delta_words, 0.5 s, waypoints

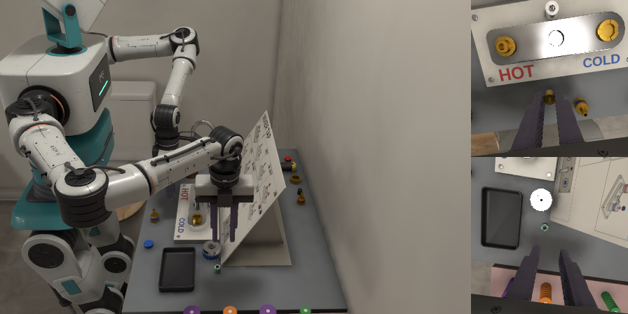R -9 691 739, 0 100 0, 100 0 4, 30. L -178 770 1013, -1 100 0, 4 0 -100, 17. Base. Camera 840, 2 53 85, 100 -3 0

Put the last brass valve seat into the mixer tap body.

L right 71 up 28 near 74 tipaway 0 close 5 B500500500
